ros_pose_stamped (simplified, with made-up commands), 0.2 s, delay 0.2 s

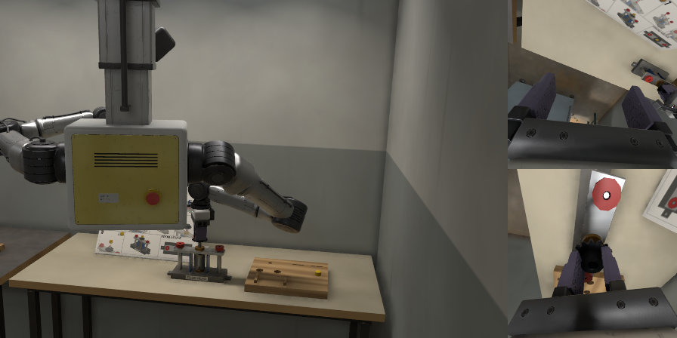R 357 -195 157, 0 0 -100, 99 14 0, 27. L 489 150 384, 0 0 -100, 0 -100 0, 94. Base. Camera -1367 -161 760, 97 -12 -20, -12 -99 3
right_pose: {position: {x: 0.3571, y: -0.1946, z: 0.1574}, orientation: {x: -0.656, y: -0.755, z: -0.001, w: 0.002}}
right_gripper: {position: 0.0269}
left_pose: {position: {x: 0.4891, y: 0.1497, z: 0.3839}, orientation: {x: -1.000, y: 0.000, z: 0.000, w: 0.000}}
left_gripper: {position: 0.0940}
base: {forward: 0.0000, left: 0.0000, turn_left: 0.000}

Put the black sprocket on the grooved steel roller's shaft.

right_pose: {position: {x: 0.3571, y: -0.1945, z: 0.1337}, orientation: {x: -0.655, y: -0.755, z: -0.002, w: 0.002}}
right_gripper: {position: 0.0003}
left_pose: {position: {x: 0.4892, y: 0.1496, z: 0.3839}, orientation: {x: -1.000, y: 0.000, z: 0.000, w: 0.000}}
base: {forward: 0.0001, left: 0.0002, turn_left: 0.000}
